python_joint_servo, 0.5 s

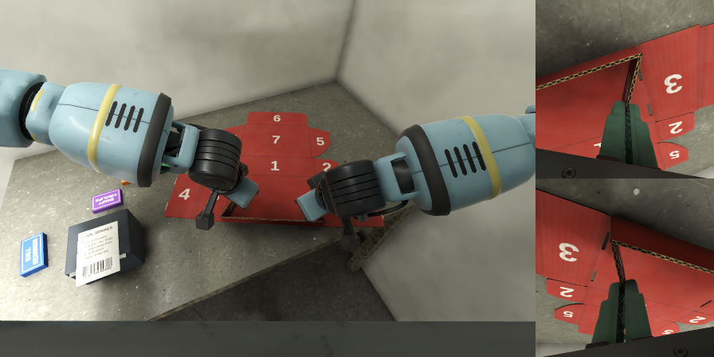R joints 119 31 -119 122 -132 64 -105, 470 -102 83, 48 10 -87, -48 87 -16, 4. L joints 122 22 -118 111 68 -65 63, 480 76 85, 33 0 -94, 52 83 18, 3. Torso joints 441. Base. Head 0 52. Camera 169 0 546, 62 0 -79, 0 -100 0
right.servo_j([2.082, 0.542, -2.075, 2.138, -2.295, 1.116, -1.832])
right.gripper.move(0.004)
left.servo_j([2.130, 0.383, -2.055, 1.945, 1.190, -1.132, 1.101])
left.gripper.move(0.003)
torso.move(0.441)
base.move(0.000, 0.000, 0.000)
head.move(0.001, 0.907)

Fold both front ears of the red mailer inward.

right.servo_j([2.202, 0.464, -2.217, 2.147, -2.215, 0.900, -2.395])
right.gripper.move(0.006)
left.servo_j([2.176, 0.281, -2.128, 1.992, 1.183, -1.095, 0.641])
left.gripper.move(0.005)
head.move(0.003, 0.905)
